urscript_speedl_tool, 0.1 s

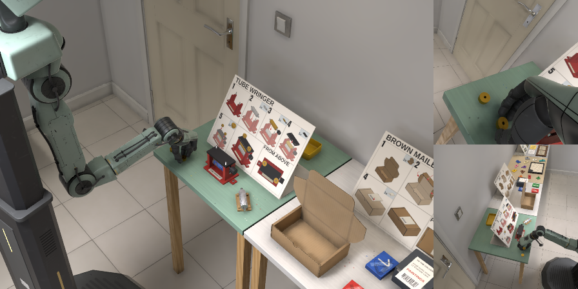R -137 1455 1587, 0 100 0, 48 0 88, 24, tips 18 32 148, 31 75 149, 8 76 149, -14 52 67. Base. Camera 1479, 0 66 75, 100 0 0

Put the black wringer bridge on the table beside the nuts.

speedl(in_tool([-0.004, 0.002, -0.126, 0.00, 0.00, 0.00]), a=5)
rq_move(156)
set_thumb([0.001, -0.030, 0.001])
set_index([0.000, 0.033, 0.001])
set_middle([0.003, 0.033, 0.001])
set_ring([0.000, -0.007, 0.023])
set_base([0.000, 0.000, 0.00])
